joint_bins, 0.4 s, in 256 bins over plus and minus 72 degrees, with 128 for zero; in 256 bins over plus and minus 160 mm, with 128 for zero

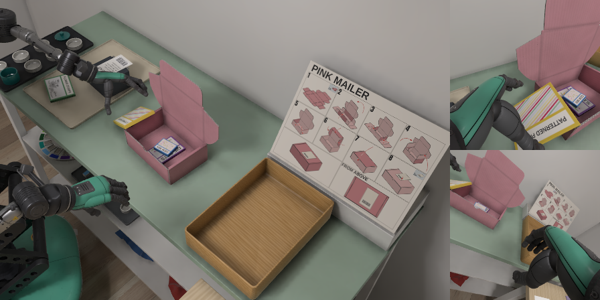R joints 115 110 -92 131 93 -50 3, 438 -349 1003, 24 9 -97, 91 32 25, 50, tips 15 14 125, 21 79 125, 4 79 125, -12 80 121, -28 82 109. L joints 70 62 -72 123 32 -52 101, 553 112 896, 25 -53 -81, -95 -29 -11, 96, tips 15 22 118, 21 -112 122, 4 -116 120, -13 -117 116, -28 -112 97. Torso joints 199. Base. Camera 508 -1064 1947, 20 63 -75, 95 -31 0

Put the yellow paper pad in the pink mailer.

128 128 128 128 128 128 128 133 128 128 128 128 128 128 128 128 128 128 128 128 128 128 128 122 121 127 123 117 130 133 255 128 128 128 128 127 128 128 128 128 128 128 128 128 128 128 128 128 128 128
